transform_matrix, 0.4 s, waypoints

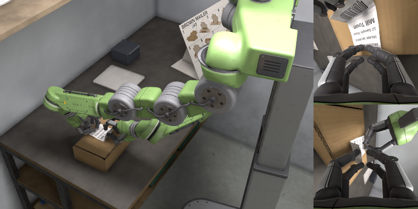R 500 57 132, 83 -29 -48, 46 -13 88, 14, tips 19 -21 148, 18 9 145, -18 9 145, -18 -11 145. L 598 34 89, -26 -43 -86, 43 75 -50, 3, tips 18 7 144, 18 -12 146, -18 -12 146, -18 12 147. Base. Camera -15 1018 1202, 24 -71 -66, -95 -32 0
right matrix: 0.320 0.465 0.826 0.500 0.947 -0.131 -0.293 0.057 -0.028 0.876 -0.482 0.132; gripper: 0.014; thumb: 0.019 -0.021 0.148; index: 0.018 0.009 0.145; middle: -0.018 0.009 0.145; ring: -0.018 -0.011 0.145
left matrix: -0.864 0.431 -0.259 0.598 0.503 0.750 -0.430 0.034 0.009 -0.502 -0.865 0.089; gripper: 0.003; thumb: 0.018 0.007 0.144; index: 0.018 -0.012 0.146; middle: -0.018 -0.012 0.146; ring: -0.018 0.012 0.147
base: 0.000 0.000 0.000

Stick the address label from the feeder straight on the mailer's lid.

right matrix: 0.160 0.652 0.741 0.505 0.987 -0.102 -0.123 0.057 -0.005 0.751 -0.660 0.108; gripper: 0.013; thumb: 0.018 -0.014 0.146; index: 0.018 0.015 0.146; middle: -0.018 0.015 0.146; ring: -0.018 -0.015 0.146
left matrix: -0.865 0.433 -0.254 0.597 0.502 0.748 -0.434 0.034 0.002 -0.502 -0.865 0.105; gripper: 0.035; thumb: 0.016 0.039 0.152; middle: -0.018 -0.011 0.147
